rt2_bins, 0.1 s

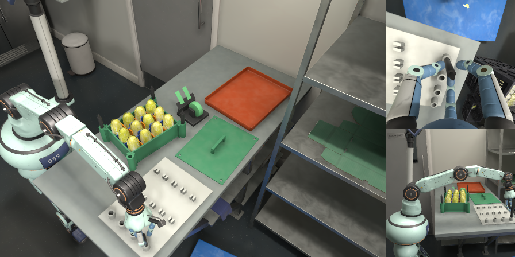R 723 -52 109, 18 -11 -98, -25 -97 6, 27, tips 0 -21 147, 19 11 147, -19 11 147. Base. Camera 1125 -289 1152, -42 53 -74, 78 62 1

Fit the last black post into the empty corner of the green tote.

0 128 128 128 128 128 128 223 128 130 128 127 127 128 130 127 128 128 128 128
